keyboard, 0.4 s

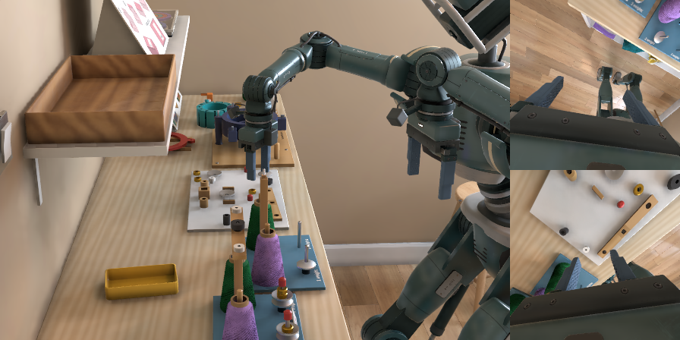R 6 696 1771, -1 100 0, 52 0 85, 55. L 313 529 1299, 0 100 0, -27 0 96, 110. Base. Camera 830, 0 36 93, 100 0 0

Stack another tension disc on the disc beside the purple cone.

R> a46 f14 w78 e11
